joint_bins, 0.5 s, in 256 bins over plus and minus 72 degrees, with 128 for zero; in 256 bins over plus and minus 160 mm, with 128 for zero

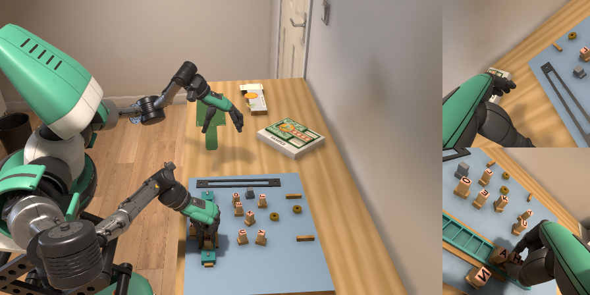R joints 138 53 -123 134 60 -67 88, 478 -131 70, 3 -1 -100, 100 1 3, 5, tips 15 33 125, 15 62 126, 7 44 63, -10 42 56, -22 41 51. L joints 71 44 -27 118 51 -108 40, 537 212 188, 0 0 -100, -100 0 0, 96, tips 15 12 123, 21 -106 124, 4 -106 125, -13 -107 122, -28 -104 102. Torso joints 152. Base. Camera 511 -934 899, 2 83 -56, 100 -4 -3

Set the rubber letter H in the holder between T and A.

126 128 127 128 125 129 130 0 128 128 128 128 128 128 128 128 128 128 128 128 128 128 128 128 128 128 128 128 128 128 255 128 128 128 128 128 128 128 128 128 128 128 128 128 128 128 128 128 128 128
